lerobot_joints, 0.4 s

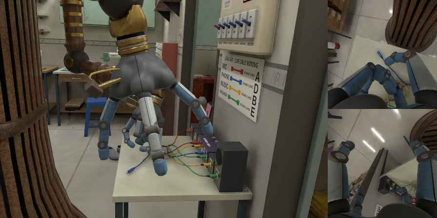R joints 106 76 -127 133 43 -63 -50, 398 -459 1048, 25 0 -97, 1 100 0, 195, tips 0 -110 179, 109 0 179, 0 109 179, -109 0 179. L joints -7 -3 -21 93 27 -97 0, 360 -74 853, -34 -35 -87, -84 53 12, 22, tips 0 21 163, -27 0 111, 0 -21 163, 14 0 140. Torso joints 613. Base. Camera 356 -945 1248, 11 96 -26, 99 -10 4
{"right_j1.pos": 106.5, "right_j2.pos": 76.1, "right_j3.pos": -127.5, "right_j4.pos": 132.8, "right_j5.pos": 43.4, "right_j6.pos": -62.7, "right_j7.pos": -49.7, "right_grip.pos": 100, "right_thumb_x.pos": 0.0, "right_thumb_y.pos": -109.6, "right_thumb_z.pos": 178.9, "right_index_x.pos": 109.4, "right_index_y.pos": 0.0, "right_index_z.pos": 179.0, "right_middle_x.pos": 0.0, "right_middle_y.pos": 109.4, "right_middle_z.pos": 179.0, "right_ring_x.pos": -109.4, "right_ring_y.pos": 0.0, "right_ring_z.pos": 179.0, "left_j1.pos": -6.9, "left_j2.pos": -3.3, "left_j3.pos": -21.3, "left_j4.pos": 92.9, "left_j5.pos": 27.4, "left_j6.pos": -97.5, "left_j7.pos": -0.3, "left_grip.pos": 11, "left_thumb_x.pos": 0.0, "left_thumb_y.pos": 21.0, "left_thumb_z.pos": 162.8, "left_index_x.pos": -26.6, "left_index_y.pos": 0.0, "left_index_z.pos": 110.7, "left_middle_x.pos": 0.0, "left_middle_y.pos": -21.0, "left_middle_z.pos": 162.7, "left_ring_x.pos": 13.6, "left_ring_y.pos": -0.3, "left_ring_z.pos": 140.1, "t1.pos": 612.5, "forward.pos": 0.0, "left.pos": 0.0, "turn_left.pos": 0.0}

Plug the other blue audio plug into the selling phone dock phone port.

{"right_j1.pos": 106.5, "right_j2.pos": 76.1, "right_j3.pos": -127.5, "right_j4.pos": 132.8, "right_j5.pos": 43.3, "right_j6.pos": -62.7, "right_j7.pos": -49.7, "right_grip.pos": 100, "right_thumb_x.pos": 0.0, "right_thumb_y.pos": -109.6, "right_thumb_z.pos": 178.9, "right_index_x.pos": 109.4, "right_index_y.pos": 0.0, "right_index_z.pos": 179.0, "right_middle_x.pos": 0.0, "right_middle_y.pos": 109.4, "right_middle_z.pos": 179.0, "right_ring_x.pos": -109.4, "right_ring_y.pos": 0.0, "right_ring_z.pos": 179.0, "left_j1.pos": -8.4, "left_j2.pos": -1.6, "left_j3.pos": -23.0, "left_j4.pos": 84.0, "left_j5.pos": 31.1, "left_j6.pos": -90.3, "left_j7.pos": -2.8, "left_grip.pos": 11, "left_thumb_x.pos": 0.0, "left_thumb_y.pos": 21.1, "left_thumb_z.pos": 162.8, "left_index_x.pos": -25.9, "left_index_y.pos": 0.0, "left_index_z.pos": 114.4, "left_middle_x.pos": 0.0, "left_middle_y.pos": -21.0, "left_middle_z.pos": 162.7, "left_ring_x.pos": 20.6, "left_ring_y.pos": -0.3, "left_ring_z.pos": 129.1, "t1.pos": 612.6, "forward.pos": 0.1, "left.pos": 0.0, "turn_left.pos": 0.0}
